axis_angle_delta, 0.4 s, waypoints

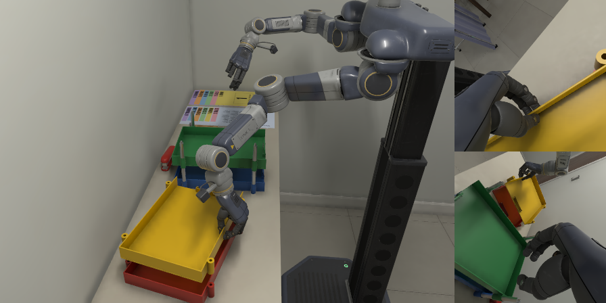R 498 -187 335, 42 6 -91, -3 100 5, 28, tips 15 25 124, 23 69 125, 7 69 125, -10 40 66, -22 39 60. L 472 399 114, 32 -8 -94, 92 -22 33, 0, tips 15 -41 124, 24 -54 125, 7 -55 126, -10 -42 56, -22 -42 51. Base. Camera 383 1202 868, 9 -85 -52, -99 -10 0

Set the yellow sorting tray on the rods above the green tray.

right position: 0.0 0.0 0.0; gripper: 2.9; thumb: 0.0 0.0 0.0; index: 0.0 0.0 0.0; middle: 0.0 0.0 0.0; little: 0.0 0.0 0.0
left position: -2.7 -2.3 6.5; rotation: 0.00 -0.16 -0.99 6.9; thumb: 0.6 -3.8 -2.2; index: -0.5 1.9 -0.9; middle: -0.2 2.1 -1.3; ring: -0.1 -0.2 -0.1; little: 0.0 0.0 0.0
base: 0.0 0.0 0.0
